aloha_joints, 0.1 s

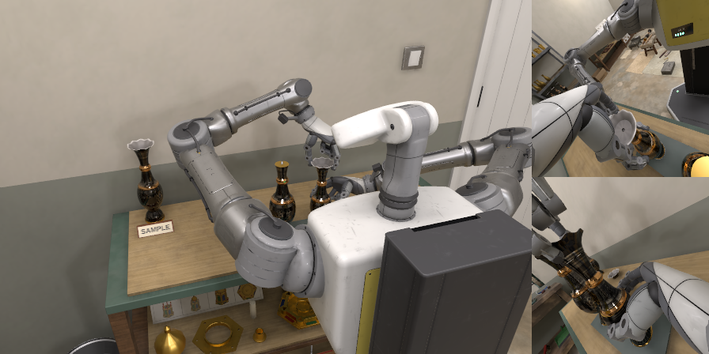R joints 68 73 -80 126 134 -3 23, 532 -72 902, -31 87 -38, 94 34 0, 61, tips 12 10 134, 26 86 135, 7 89 135, -11 47 60. L joints 94 37 -60 96 127 -77 -45, 528 -66 1038, 1 0 -100, 59 81 1, 37, tips 13 -14 134, 17 -85 135, 7 -48 68, -12 -47 60. Torso joints 605. Base. Camera -467 382 1593, 85 -23 -48, -28 -96 -3
[1.646, 0.651, -1.049, 1.681, 2.217, -1.345, -0.794, 0.35, 0.013, -0.014, 0.134, 0.017, -0.085, 0.135, 0.007, -0.048, 0.068, -0.012, -0.047, 0.060, 1.180, 1.270, -1.399, 2.197, 2.334, -0.047, 0.396, 0.59, 0.012, 0.010, 0.134, 0.026, 0.086, 0.135, 0.007, 0.089, 0.135, -0.011, 0.047, 0.060, 0.605, 0.000, 0.000, 0.000]

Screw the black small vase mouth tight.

[1.652, 0.530, -1.003, 1.500, 2.302, -1.617, -1.131, 0.21, 0.013, -0.021, 0.133, 0.017, -0.078, 0.135, 0.007, -0.048, 0.068, -0.011, -0.046, 0.060, 1.172, 1.266, -1.401, 2.196, 2.329, -0.044, 0.390, 0.45, 0.019, 0.034, 0.131, 0.024, 0.073, 0.134, 0.007, 0.077, 0.132, -0.011, 0.047, 0.060, 0.606, 0.000, 0.000, 0.000]
